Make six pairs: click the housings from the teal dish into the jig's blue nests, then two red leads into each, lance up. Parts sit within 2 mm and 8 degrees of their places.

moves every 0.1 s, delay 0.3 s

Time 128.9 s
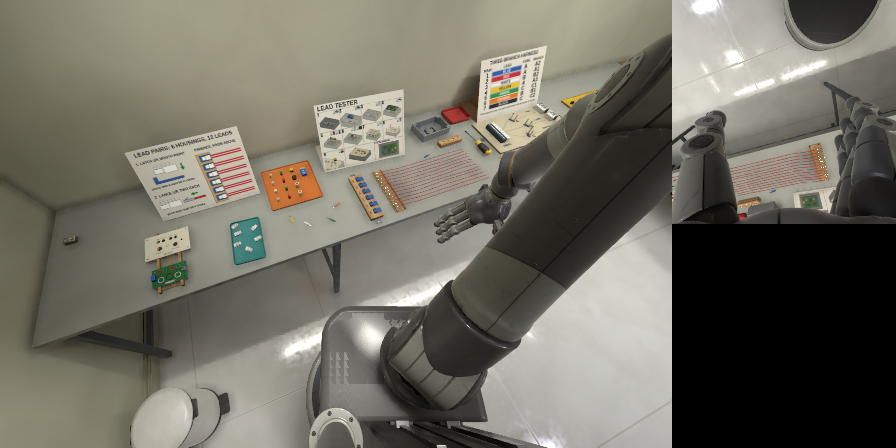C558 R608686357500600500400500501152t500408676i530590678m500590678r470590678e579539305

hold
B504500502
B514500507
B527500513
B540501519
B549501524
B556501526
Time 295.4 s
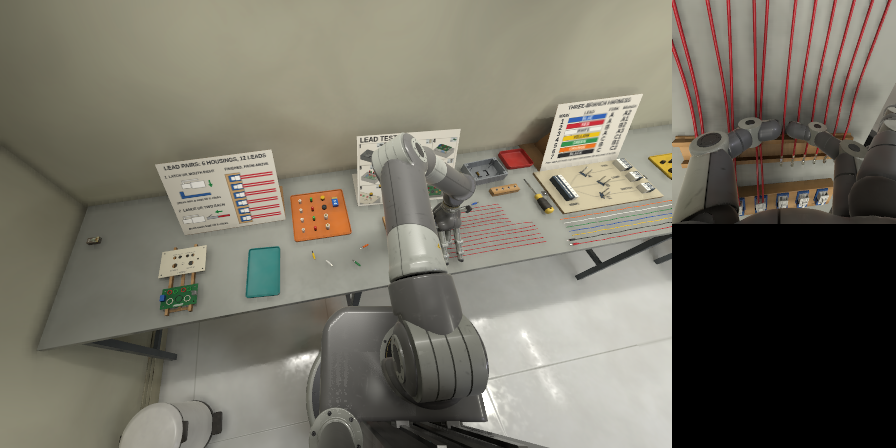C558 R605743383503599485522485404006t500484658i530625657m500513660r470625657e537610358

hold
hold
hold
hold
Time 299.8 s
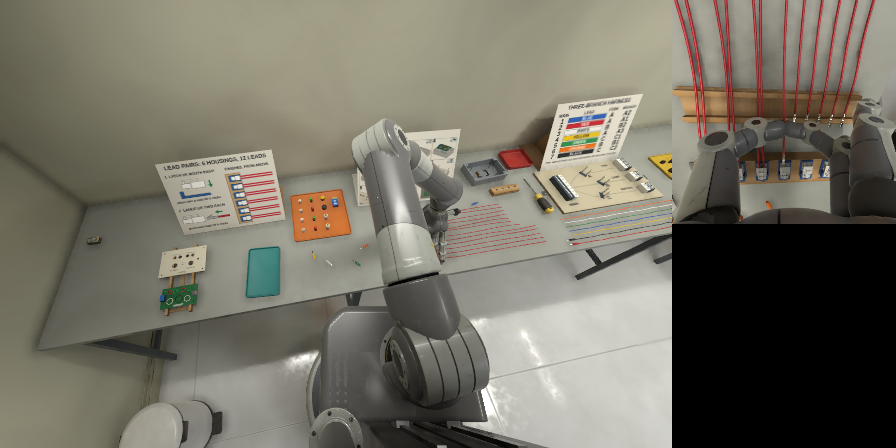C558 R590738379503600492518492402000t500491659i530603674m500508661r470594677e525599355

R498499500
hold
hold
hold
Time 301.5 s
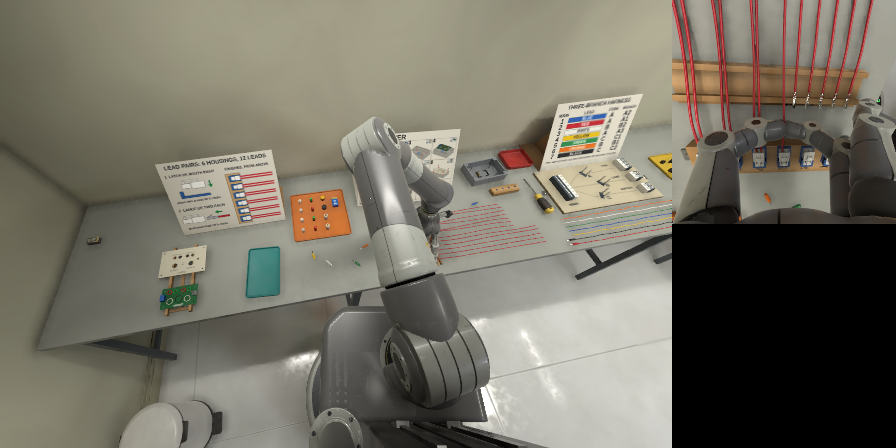C558 R583738377503600492518492402000t500491659i530603674m500508661r470594677e519597354

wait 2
R498500500
R500500500
R501500500
R501500500
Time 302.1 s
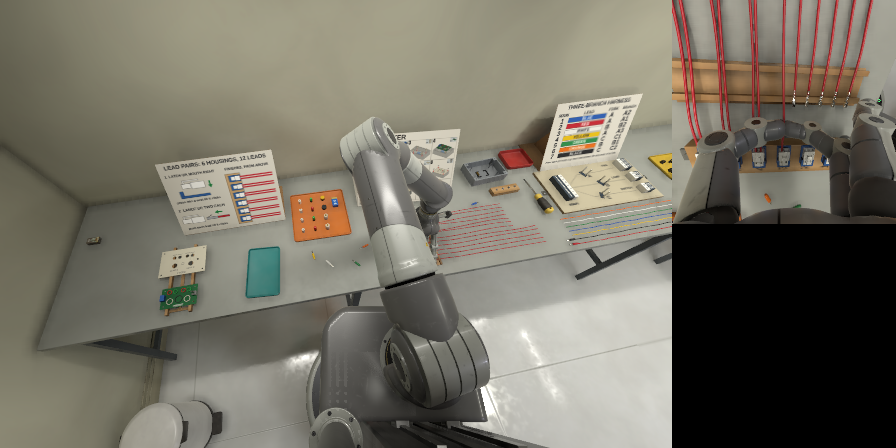C558 R582738377503600493518492402000t500491659i530603674m500508661r470594677e518597354

R501499500
R502499500
hold
hold
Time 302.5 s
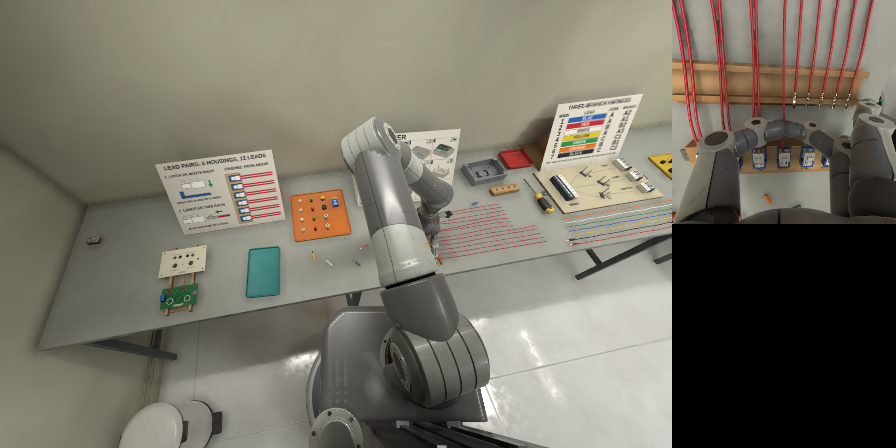C558 R583738377503600493518492402000t500491659i530603674m500508661r470594677e519598354

hold
R499500500t500515489i500504498m500475482r500503498
Rt500507494i500513491m500486490r500515492
R499499499t500498498i500519486m500500497r500522487
Rt500495499i500514490m500505499r500526483
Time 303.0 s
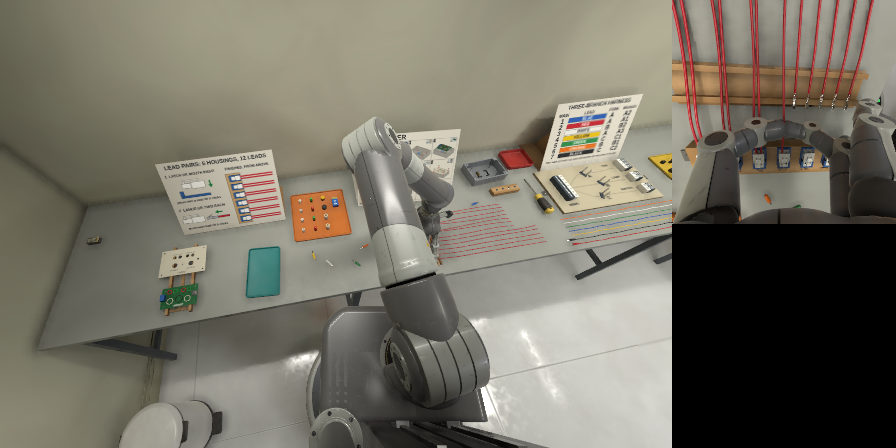C558 R583738377503600492518492402000t500491659i530603673m500508661r470594677e519598354

R499500500t500494499i500508494m500506499
R500499500i500506495
R505493501t500498500m500502500r500503497
R512487501499500500500
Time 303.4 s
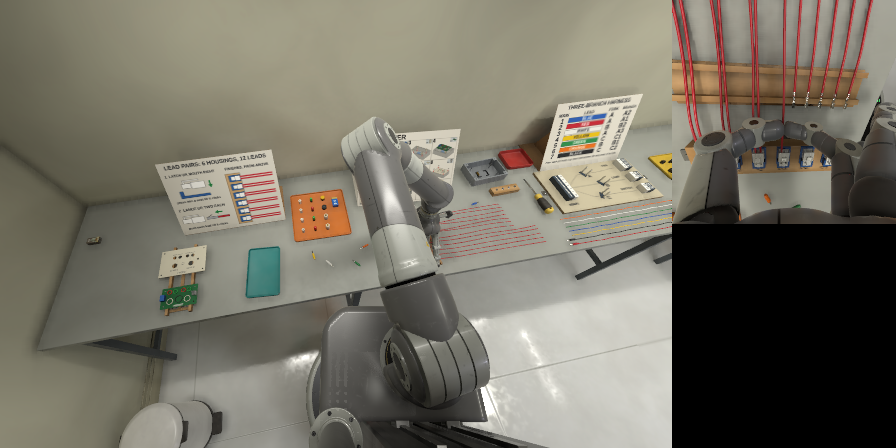C558 R583738377503600492518492402000t500488658i530620662m500510660r470619662e519597354

R524492501498500500500
R536500502497499500500i500502498r500503497
R541504503496499500500
R540504502496499500500
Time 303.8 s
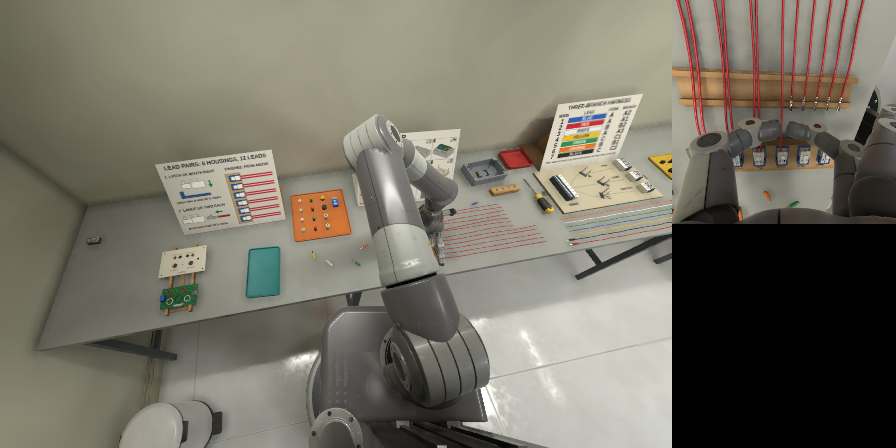C558 R587735377503600492518491402006t500484658i530623659m500513660r470622659e520596354

R529509501497499500500
R516515501i500503497
R506516501r500504496
R501512500
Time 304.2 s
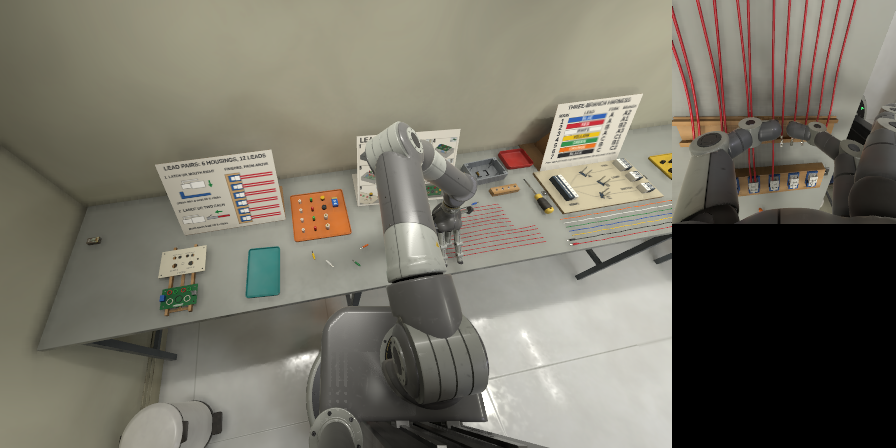C558 R604737378503599486520485403006t500484658i530623659m500513660r470622660e532602357

R500506500
hold
hold
hold
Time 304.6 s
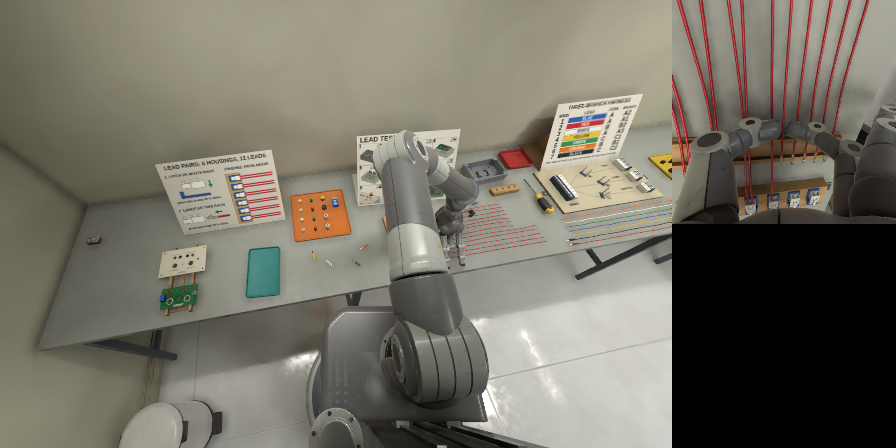C558 R606743378503599485520484403006t500484658i530622659m500513660r470622660e537609358

hold
hold
hold
Rt500505500i500502498m500495500r500503497
R500500499
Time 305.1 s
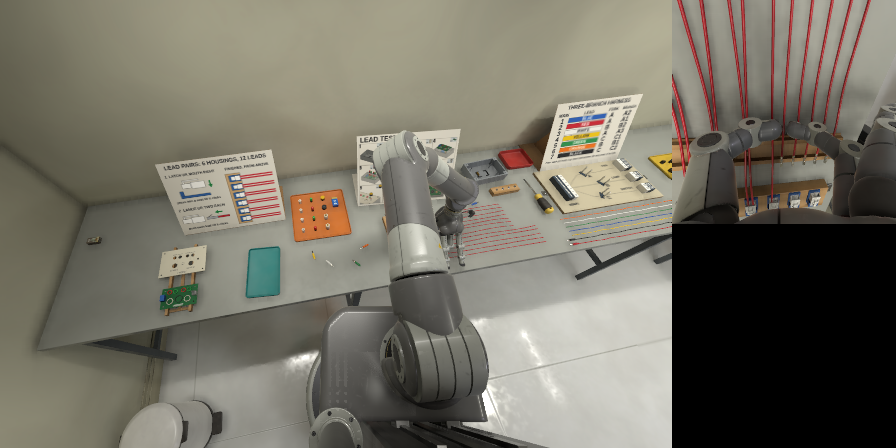C558 R607743378503599485520485403005t500485658i530622659m500513660r470622660e537609358

Rm500495500
Rt500504500m500495500
Rt500504500m500495500
Rt500504500m500494499
Rt500505500
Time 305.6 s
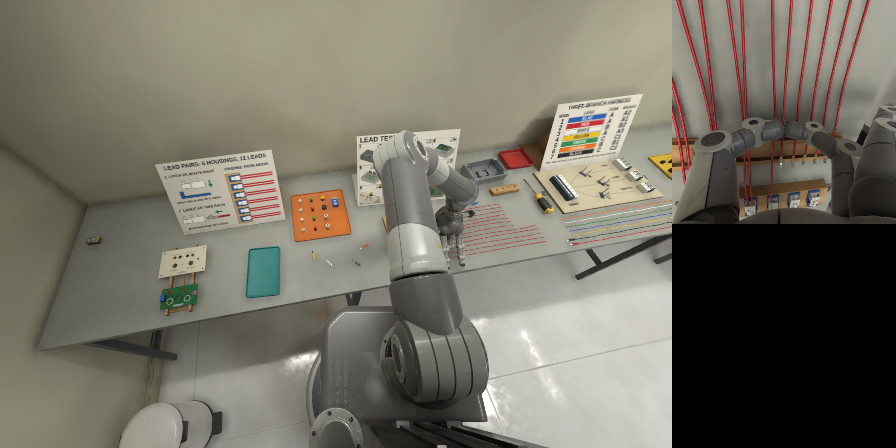C558 R607743378504599485520485403000t500488658i530622660m500510660r470621660e537609358

Rt500505499
Rt500506495i500502498m500488492r500502498
Rt500512491i500498501m500478485r500499501
R499496500t500517487i500494504m500471478r500495504
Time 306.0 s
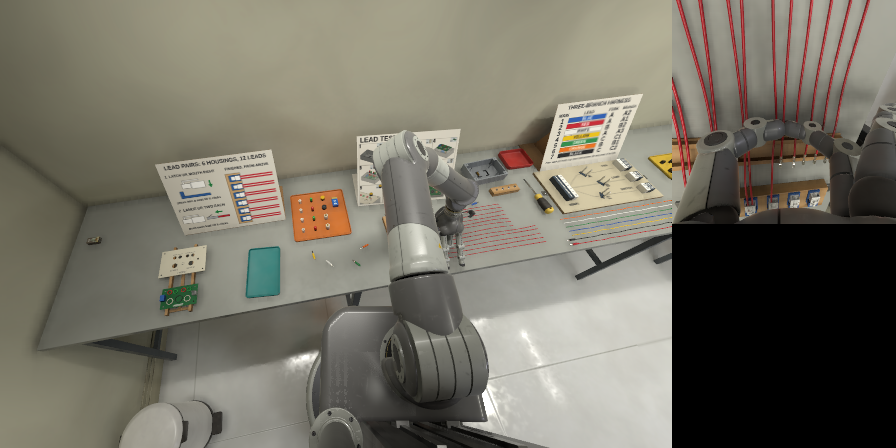C558 R607743378504599485520485403000t500490659i530621660m500508662r470621660e537609358

R497488500i500493505r500493505
R491485499502501500500i500495504r500492506
R482489497505501500500i500498501r500492506
R477495496505501500500r500492505
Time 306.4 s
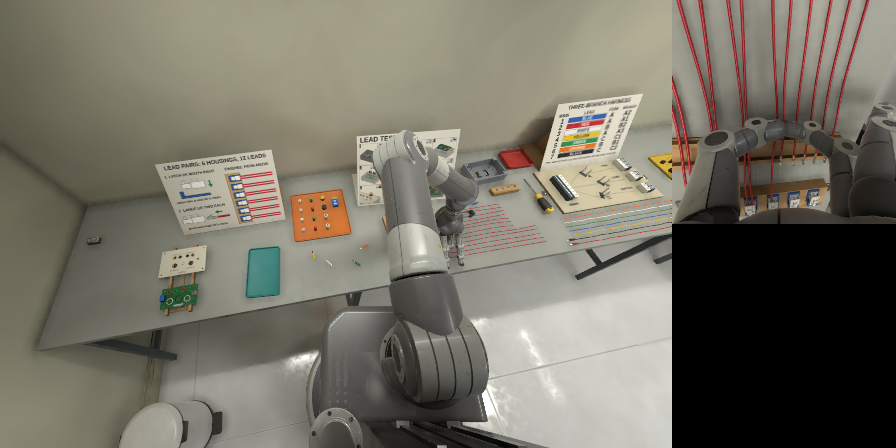C558 R606742378503599485520485403000t500491658i530616665m500508661r470619662e537608358

R478498496503501500500i500499500r500495503
R483500497502501500500i500495503
R488500498i500493504r500496502
R493500499i500493504r500495503
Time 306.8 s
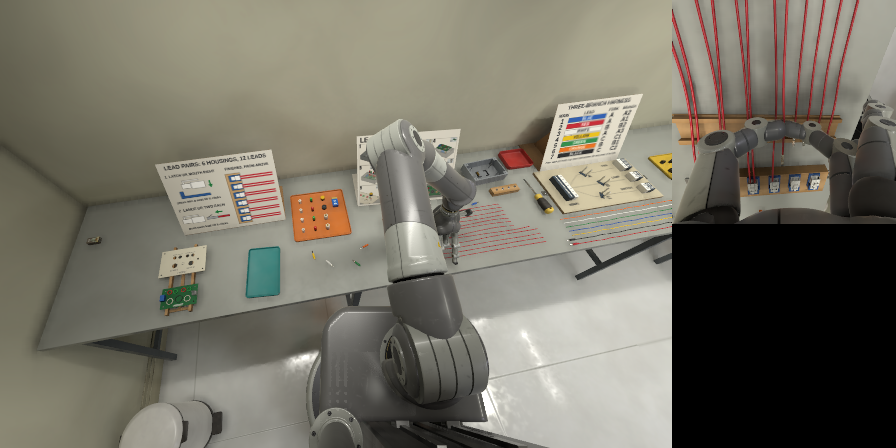C558 R600737377504600491519490402000t500491658i530608670m500508661r470609670e532600356

R497501499r500495503
Ri500496502r500496502
R500500500
Ri500497501
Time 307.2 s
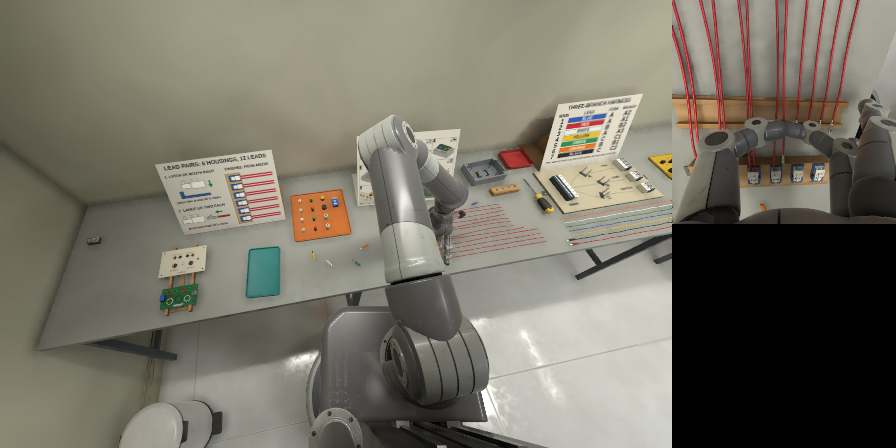C558 R594737376504600493518492402000t500491658i530603673m500508661r470604672e528597356

Ri500497501r500498501
Rr500497501
Ri500497501
hold
Rr500498501
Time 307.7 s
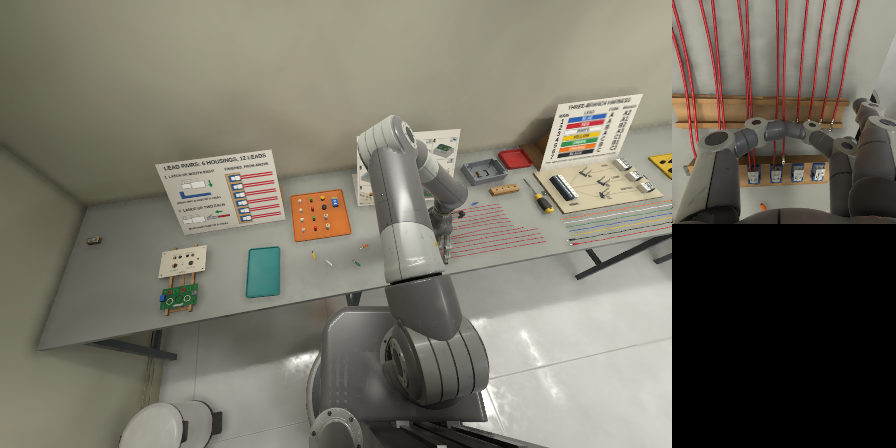C558 R594737376504600493518492402000t500491658i530597675m500508661r470599675e528597355

hold
R499500501
R498500505
R497501505
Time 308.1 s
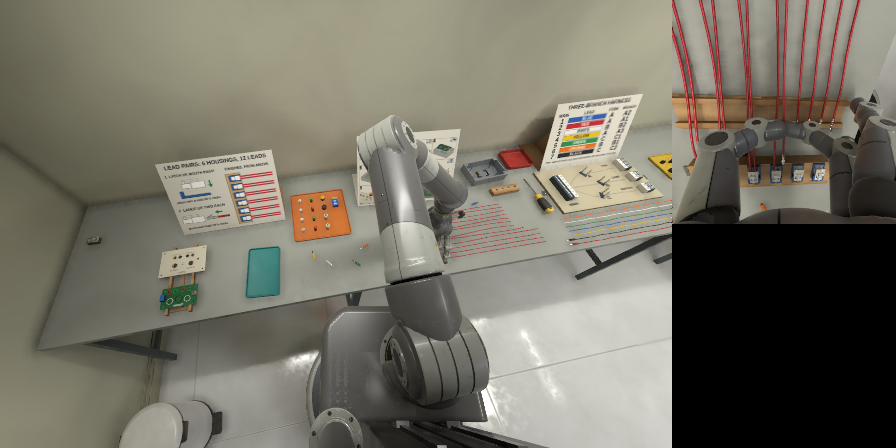C558 R594737376503600493518492402000t500491658i530595676m500508661r470596676e528597355

R496501502
R495500500
R495499499
R495500499
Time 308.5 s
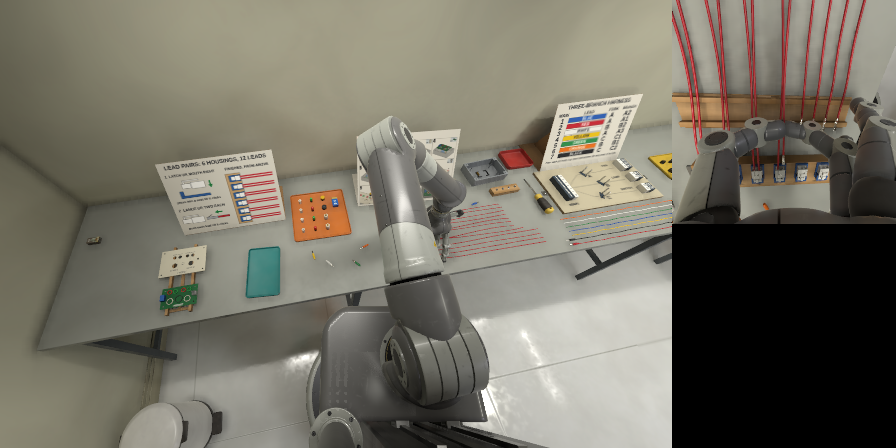C558 R593738378503600492518492402000t500491658i530594676m500508661r470595677e527598355

R495500499
R496500499
R496500499
R497500499
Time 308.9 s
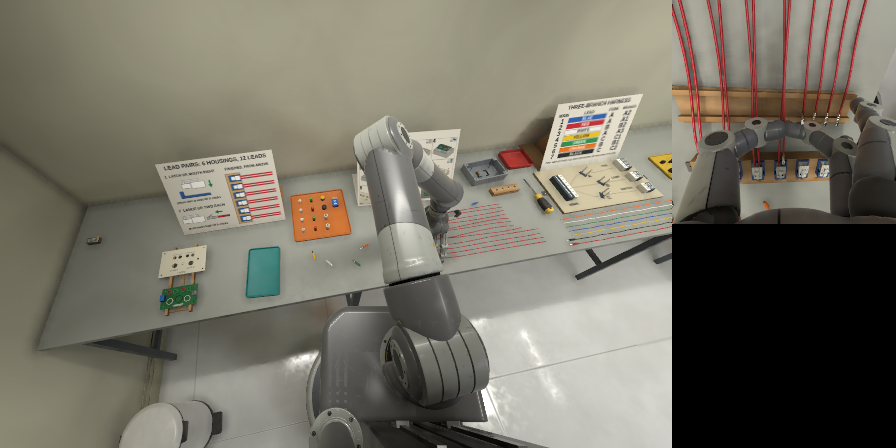C558 R590738377504600493518492402000t500491658i530594676m500508661r470595677e525598355

hold
hold
hold
hold
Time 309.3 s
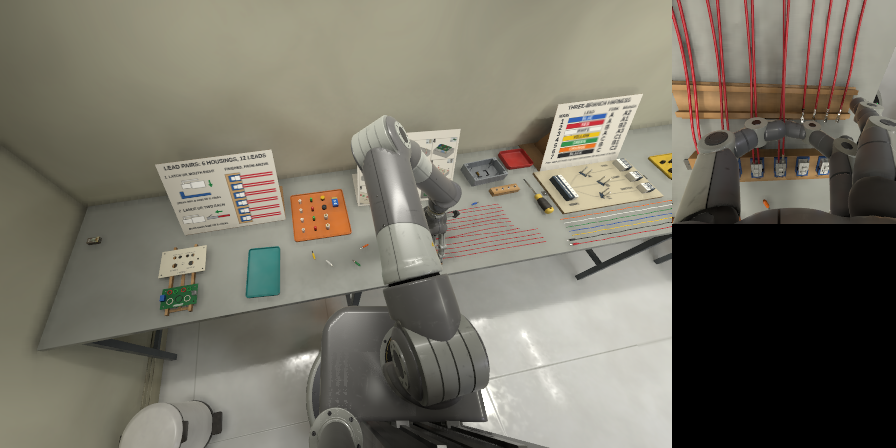C558 R589738377504600493518492402000t500491658i530594676m500508661r470595677e524597355

hold
R496500499e496503500
R493501498
R492502497
R493501497
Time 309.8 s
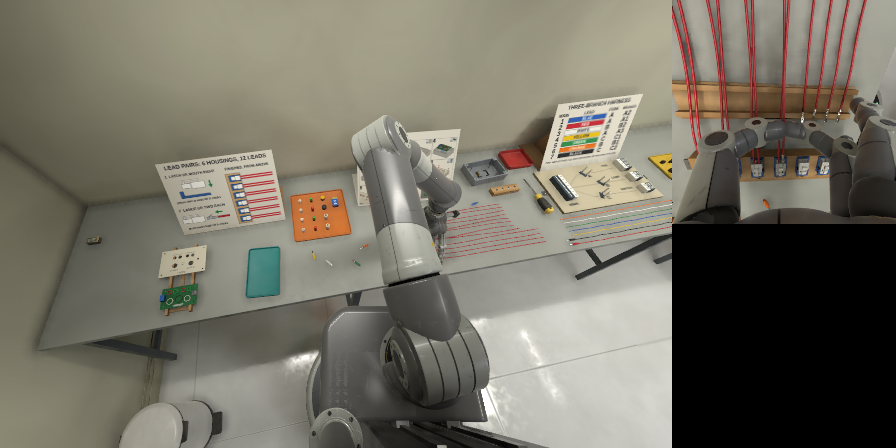C558 R589738377504600493518492402000t500491658i530594676m500508661r470595677e524597355

R493500497
R493500498
R494500499
R495500499
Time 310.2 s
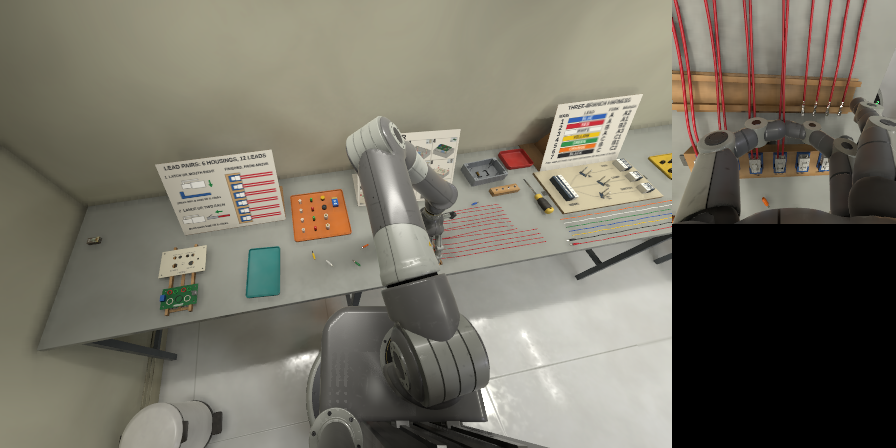C558 R586738376504600493518492402000t500491658i530594676m500508661r470595677e521597354

R495500499
R495501499
hold
R496501500
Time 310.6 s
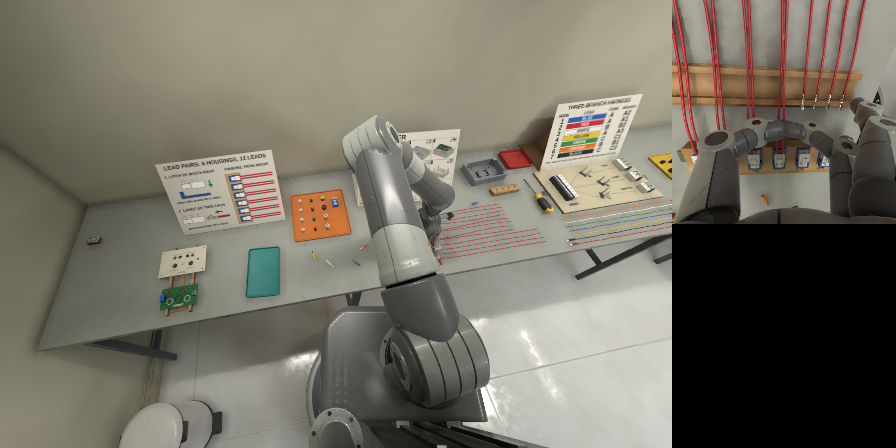C558 R584738375504600493518492402000t500491658i530594676m500508661r470595677e519597354

hold
hold
hold
R498500500
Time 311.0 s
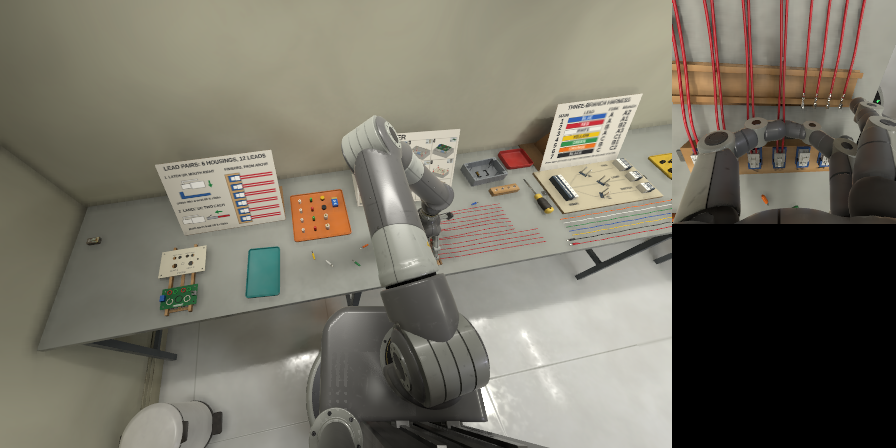C558 R583738375504600493518492402000t500491658i530594676m500508661r470595677e519596354

R499500500
R500500500
R501500500
R502500500
R502499501
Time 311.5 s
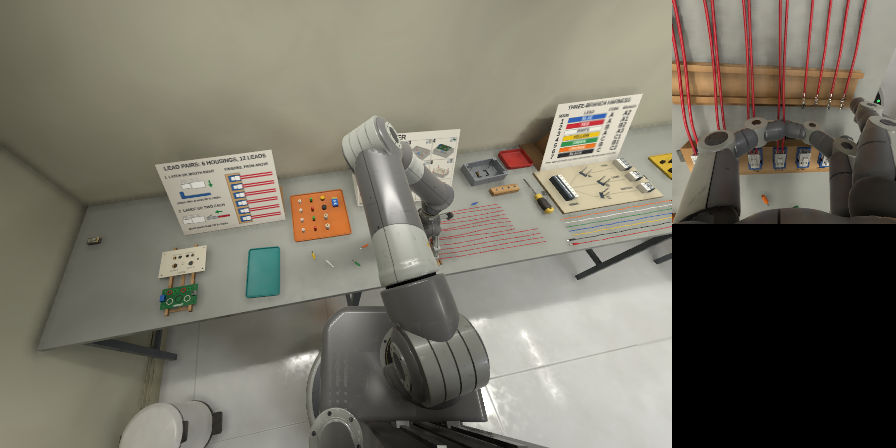C558 R583739376504600493518492402000t500491658i530594676m500508661r470595677e519597354

hold
hold
hold
hold
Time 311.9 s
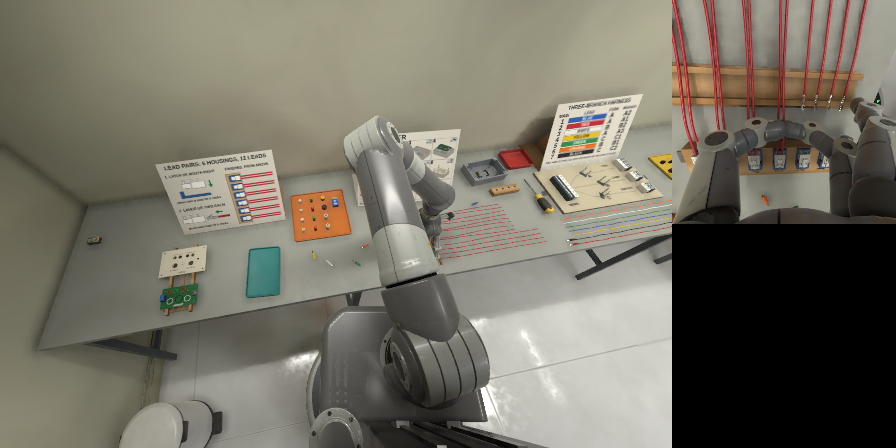C558 R584738376503600493518492402000t500491658i530594676m500508661r470595677e520597354

hold
R503500500
R506500501
R507501501
R506501501
hold
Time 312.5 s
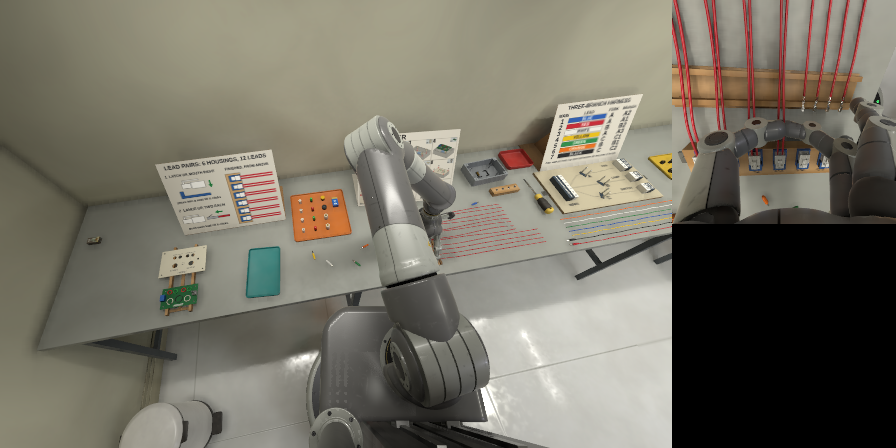C558 R585738376504600493518492402000t500491658i530594676m500508661r470595677e521597354

R501499500
hold
hold
R497500499
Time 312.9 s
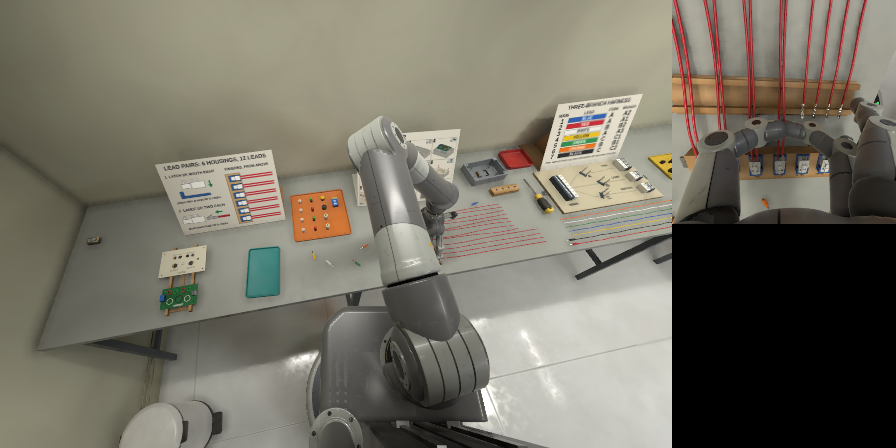C558 R587738376503600493518492402000t500491658i530594676m500508661r470595677e522597355

R494500499
R493500499
R494500499
R494500499
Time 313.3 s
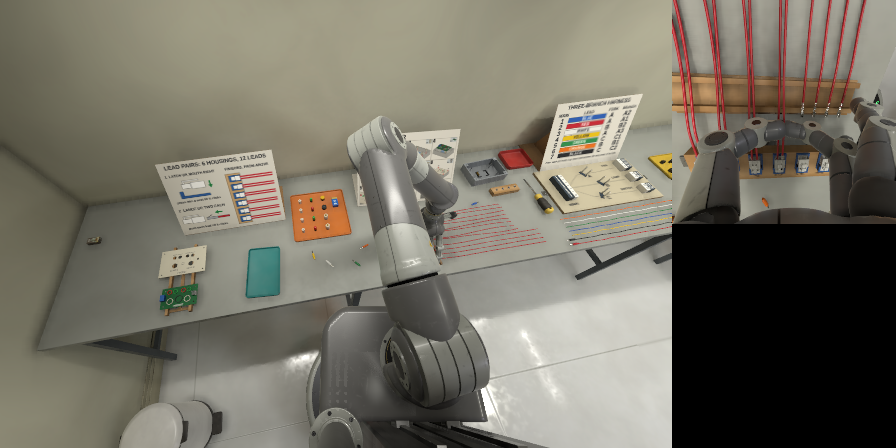C558 R586738376503600493518492402000t500491658i530594676m500508661r470595677e522597355

R494500499
R495500499
R495501499
hold
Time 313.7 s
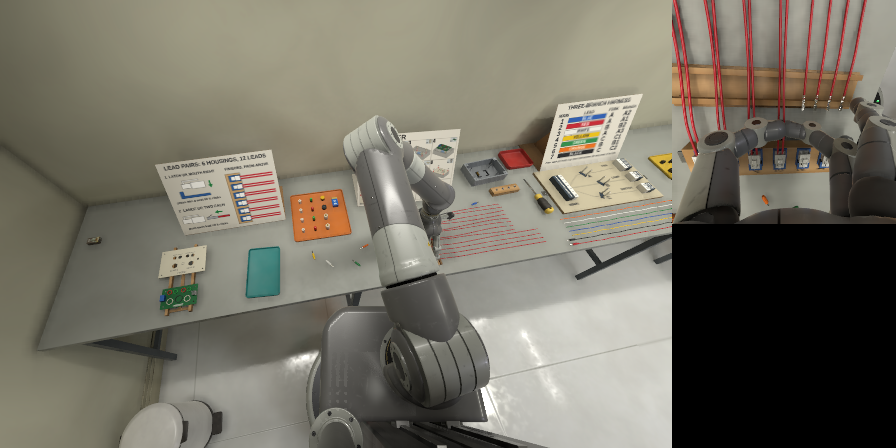C558 R584738376504600493518492402000t500491658i530594676m500508661r470595677e520597354

R496500499
hold
hold
hold
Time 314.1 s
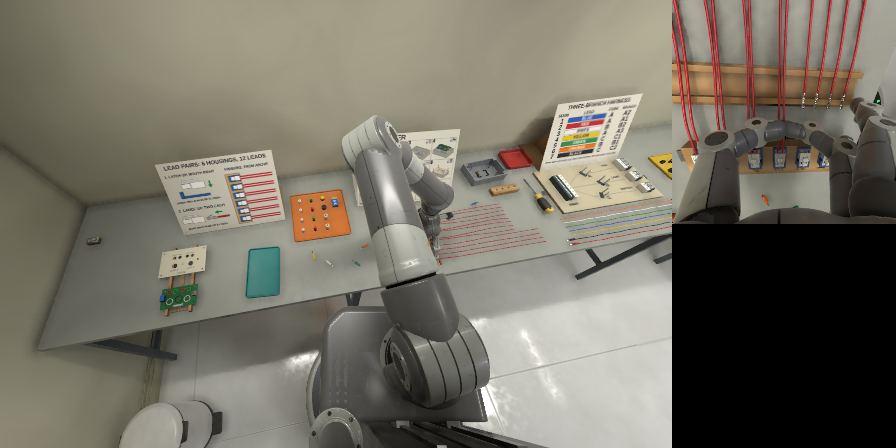C558 R583738376504600493518492402000t500491658i530594676m500508661r470595677e519596354

R498500500
R499500500
R500500500
R501500500
R501500500
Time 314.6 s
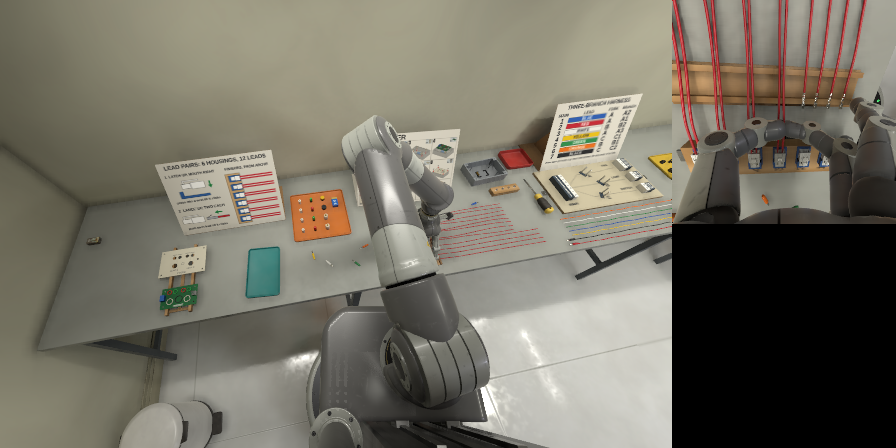C558 R583738376504600493518492402000t500491658i530594676m500508661r470595677e519596354

R502500500
hold
hold
hold
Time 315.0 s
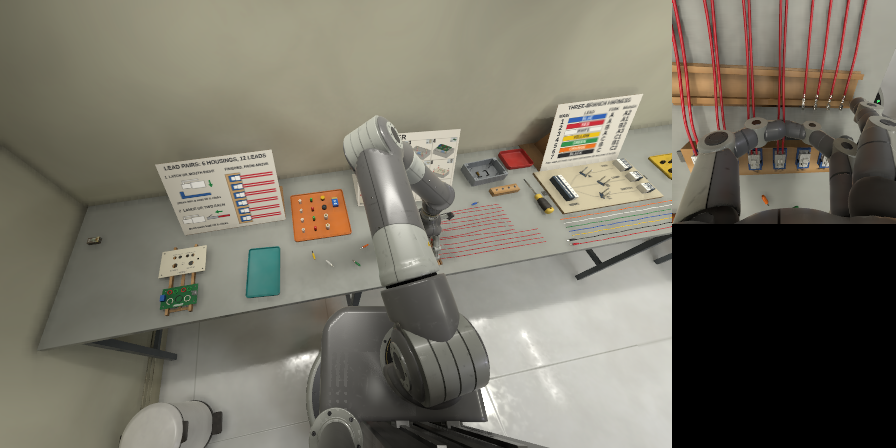C558 R584739376503600493518492402000t500491658i530594676m500508661r470595677e520597354

hold
R500499500t500516489m500472480
R499499500t500511492i500508496m500479485r500508496
R499500500t500501497i500520489m500494494r500517491
Rt500495499i500519489m500504498r500527482
Rt500494500i500520487m500506499
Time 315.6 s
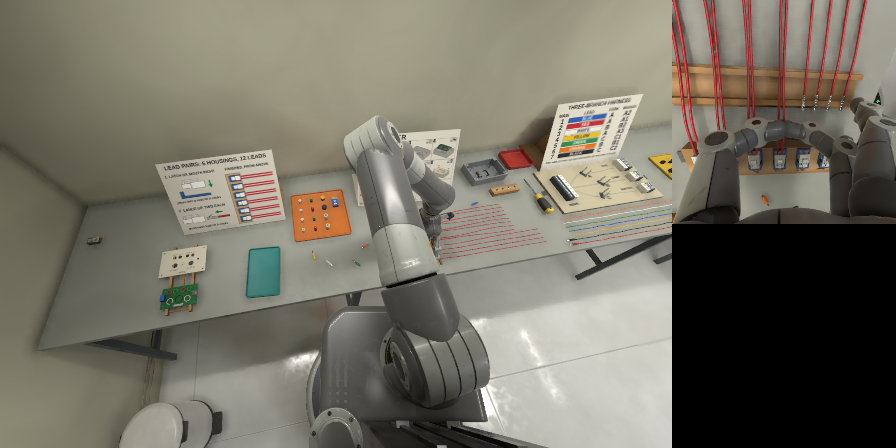C558 R584738376504600493518492402000t500491658i530595676m500508661r470595676e520597354

R500499500t500494501i500514489m500507500r500513490
R504493500t500494501m500503500r500506495
R511487499499499500500
R524492498497499501500t500499500i500505496r500501499
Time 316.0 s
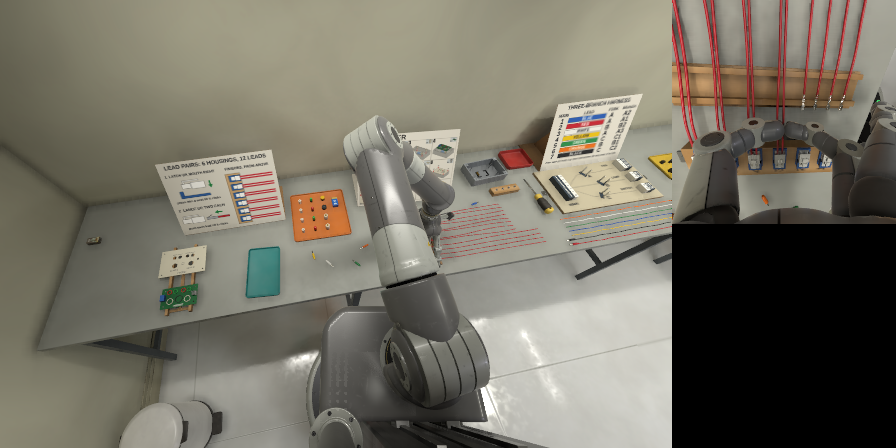C558 R584738376503600493518492402001t500487657i530619662m500511660r470620660e520597354

R536500497496499501500t500501500
R542504497496498500500
R539504497496498500500i500501499
R528509497497499500500t500501500
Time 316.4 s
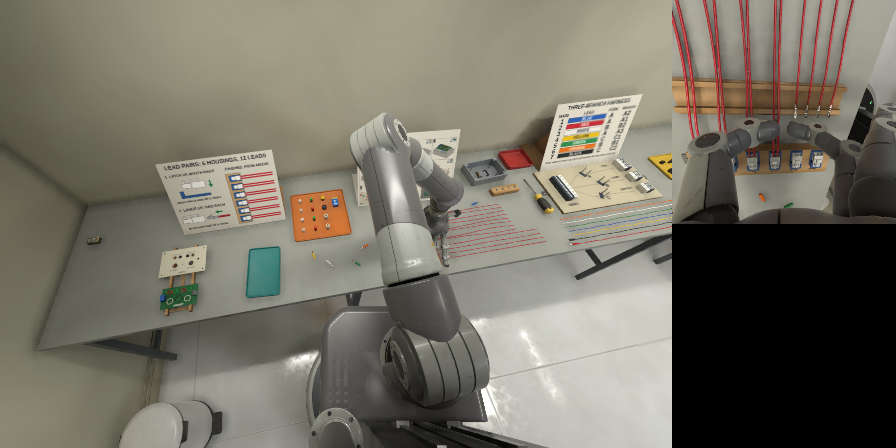C558 R592735375503599490519489402007t500483658i530622659m500514660r470624657e524595355

R516515498
R507516499
R502512500
R500506500
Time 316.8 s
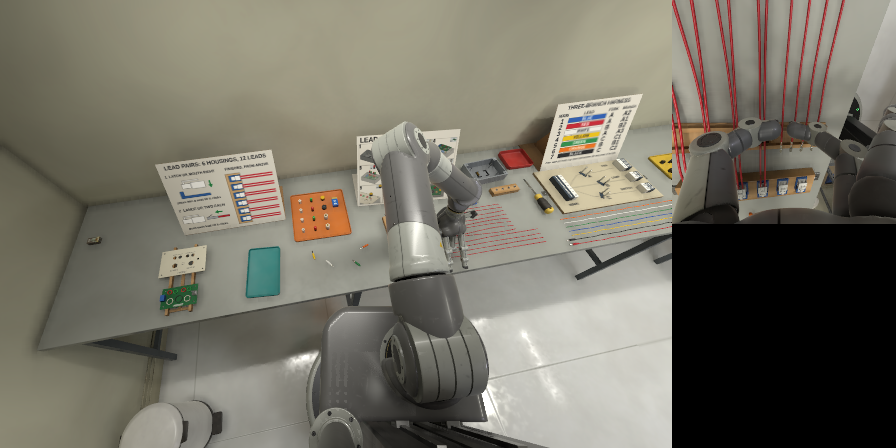C558 R606739373503599485521484404006t500484658i530625657m500514660r470624657e536603357

hold
hold
hold
hold
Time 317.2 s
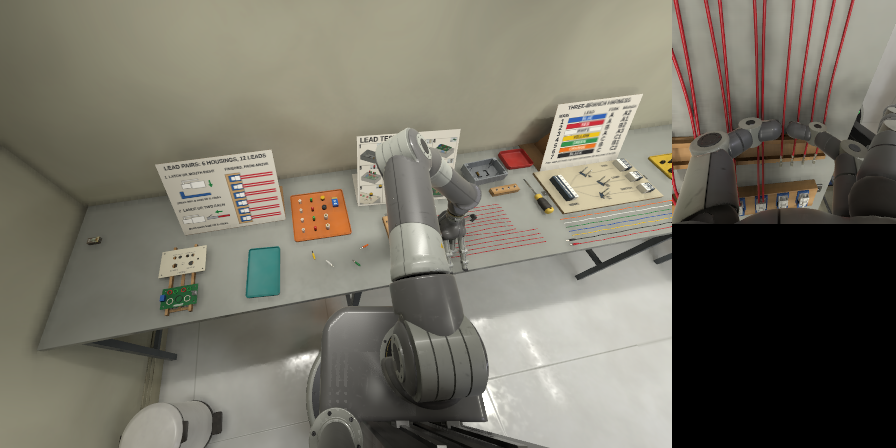C558 R607743373503599485521484404006t500485658i530625657m500514660r470624657e538607358

hold
hold
hold
hold
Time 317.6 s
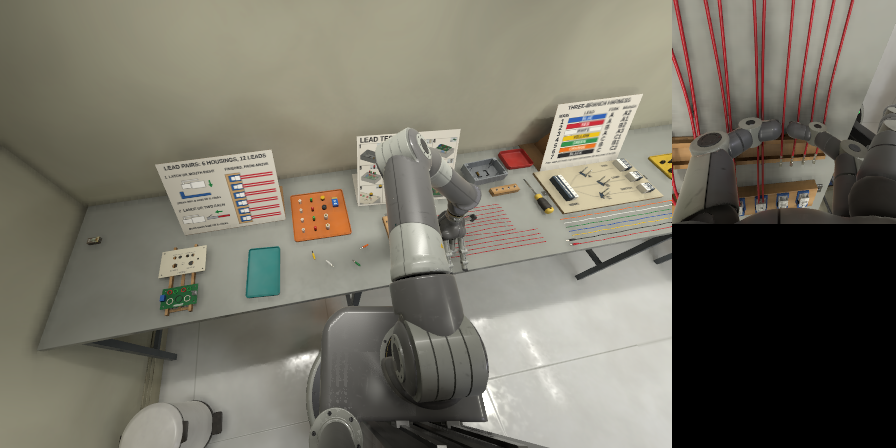C558 R607743373503599485521485404006t500485658i530625657m500514660r470624657e538607358

hold
hold
hold
hold
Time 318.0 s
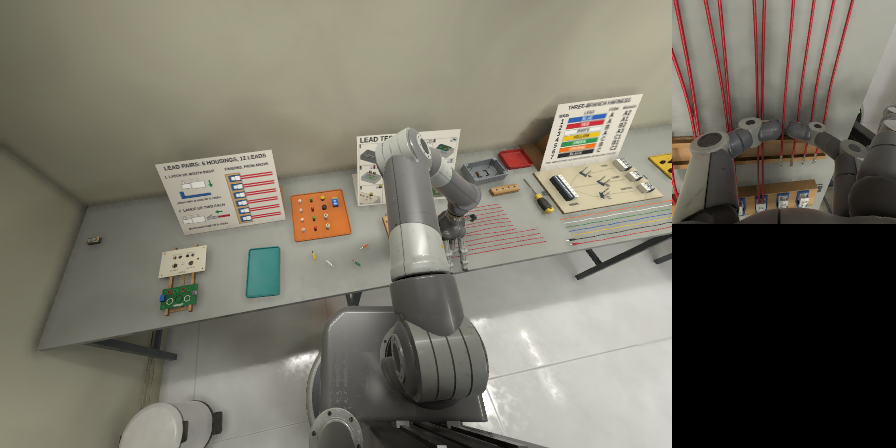C558 R607743373503599485521485403006t500485658i530625657m500514660r470624657e538607358

R499489500
R497480501
R489482501501500500500
R480489501502501500500
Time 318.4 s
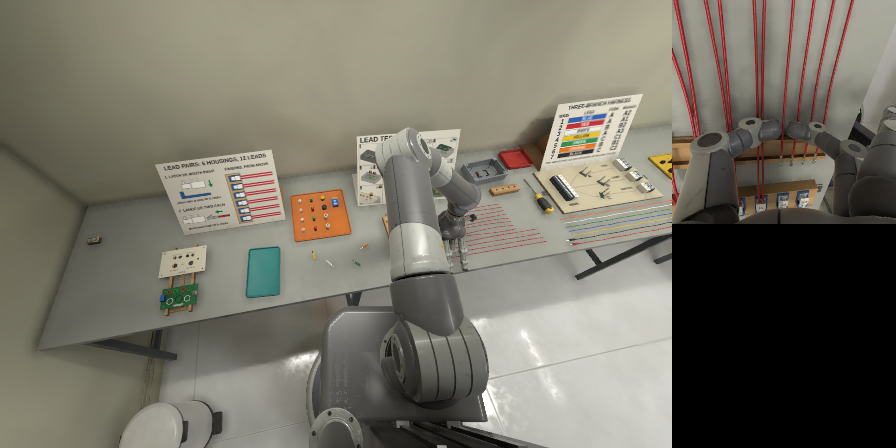C558 R607742373503599485521484404006t500485658i530625657m500514660r470624657e538607358

R472494502502501500500
R467497502503501500500e473490495
R466499503503502500500
R469501502503502500500
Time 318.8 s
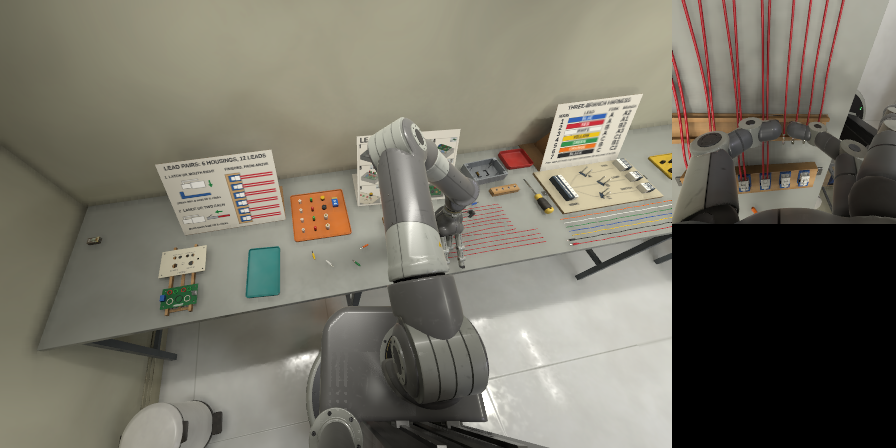C558 R601736374503599487520487403006t500485658i530625657m500514660r470624657e533599356

R478505502
R488508501501500500500
R495509500
R499508500
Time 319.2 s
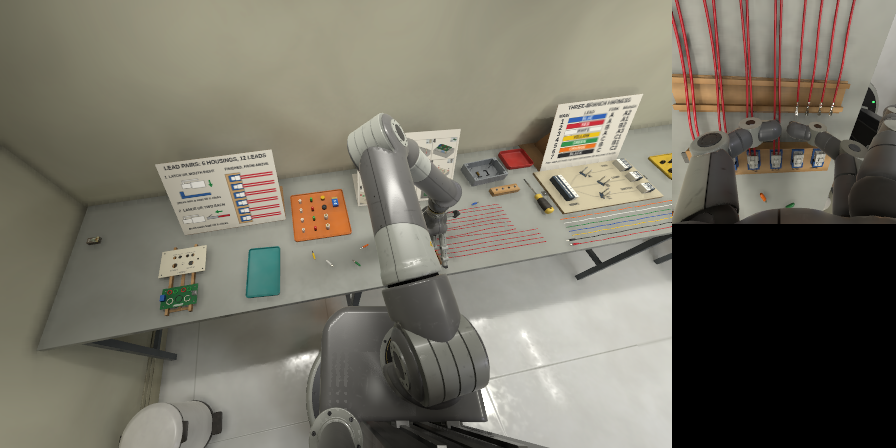C558 R587735375503600492518492402006t500485658i530625657m500514660r470624657e522595354

hold
R500502500
hold
Rt500499501
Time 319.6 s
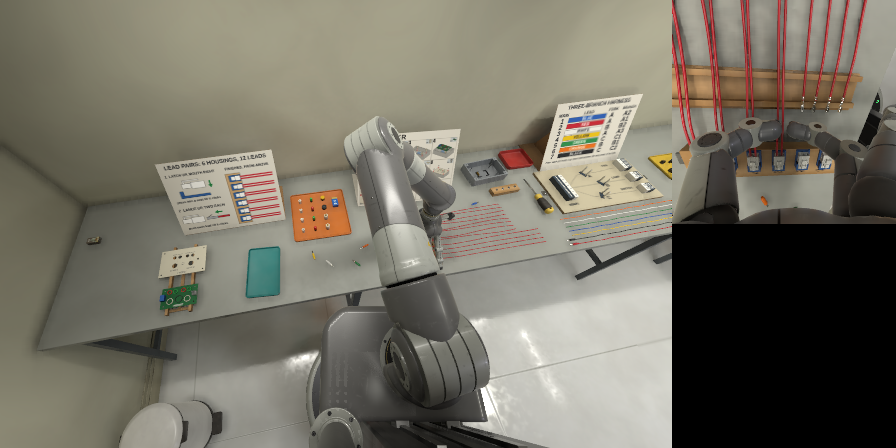C558 R585739375503600492518492402005t500485657i530625657m500514660r470624657e521597354

hold
hold
Rt500499502
hold
hold
hold
Rt500498502
hold
hold
hold
hold
Rt500498502
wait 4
Rt500497502
Rt500501501m500497500
Rt500504500m500495500
hold
Rt500504500m500495500
Rt500504500m500495500
Rm500495500
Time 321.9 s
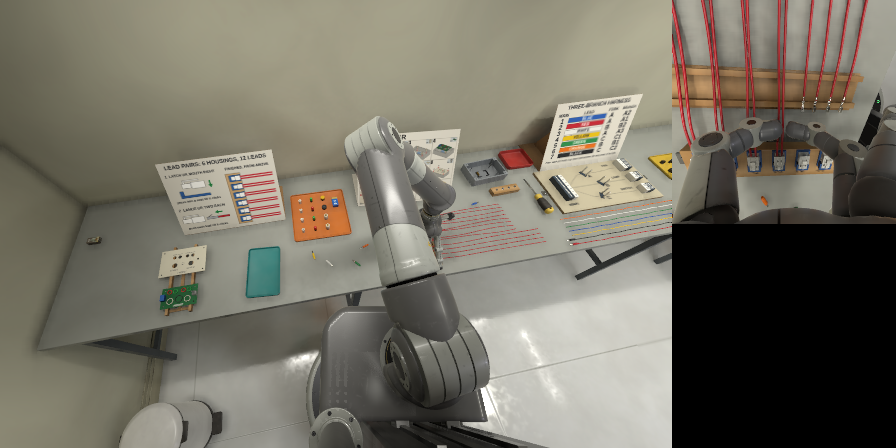C558 R584739376503600493518492402002t500486658i530625657m500511660r470624657e521597354

Rt500504500m500494499
Rt500504500m500495499
Rt500503498i500498501m500492495r500498501
R500501499t500509494i500495504m500483488r500494505
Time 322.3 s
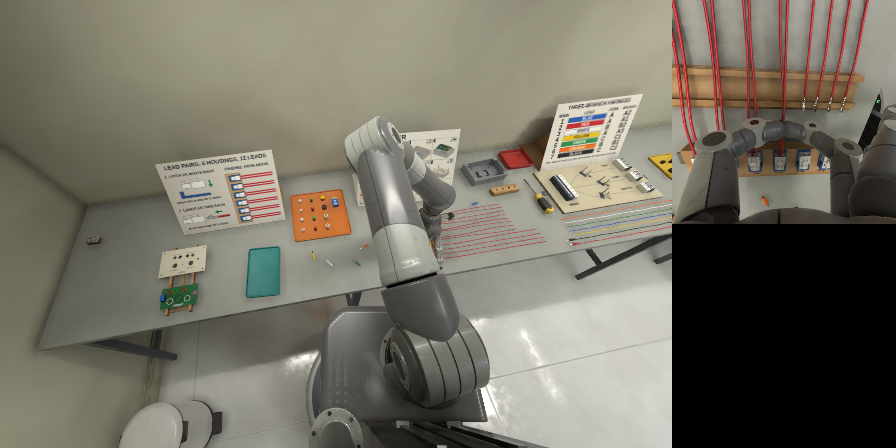C558 R584739376503600493518492402000t500489658i530625657m500508661r470624657e521597354

Rt500515489i500493506m500474480r500493506
Rt500516489i500492506m500473479r500492506
R501501499i500492506m500473480r500492506
R501500500i500492506r500492506
R502498500i500492505r500492505
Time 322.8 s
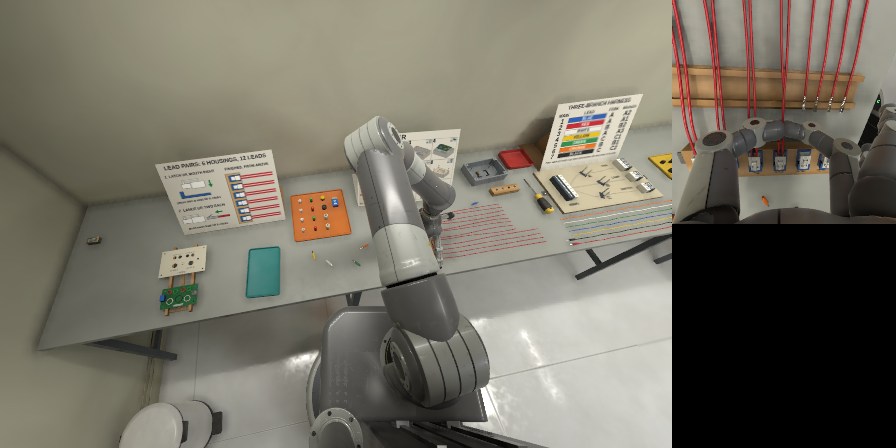C558 R584739376503600493518492402000t500490658i530621660m500507661r470620661e521597354

R504498500i500492505r500492505
R505500500i500492505r500492505
R505500501i500492505r500492505
R504500501i500492505r500492504
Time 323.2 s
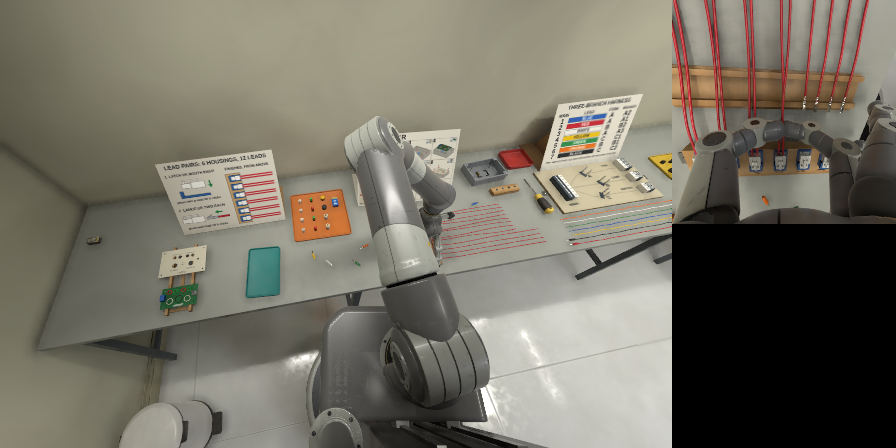C558 R585738376503600493518492402000t500490658i530611668m500507661r470610668e521597354

Ri500493504r500494503
Rr500495502
Ri500498501r500496502
Ri500499500
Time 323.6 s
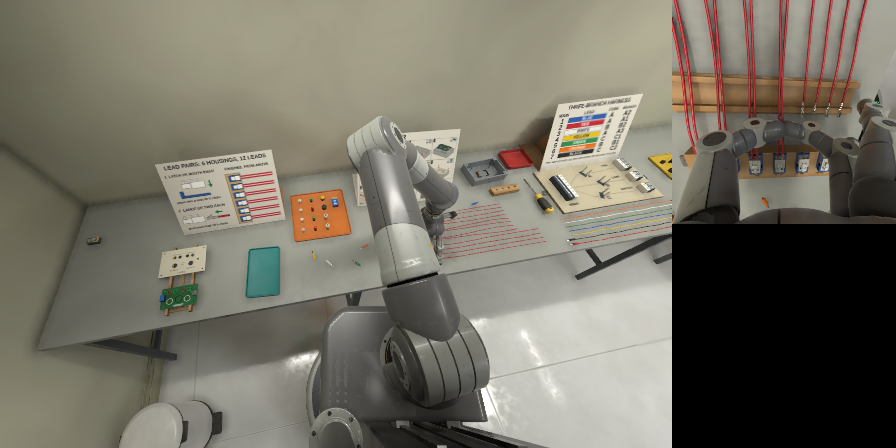C558 R587738376503600492518492402000t500490658i530601674m500507661r470601674e522597355

hold
Ri500499500
Ri500498501
hold
